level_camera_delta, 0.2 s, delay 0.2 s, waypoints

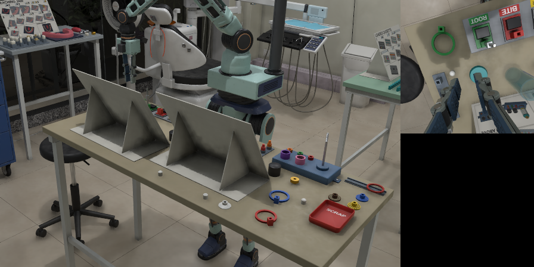R -307 648 2029, 1 100 0, 75 -1 -66, 27. Base. Camera 1676, 1 41 91, 100 -3 0

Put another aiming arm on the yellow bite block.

R410520510500498501500 B500500500
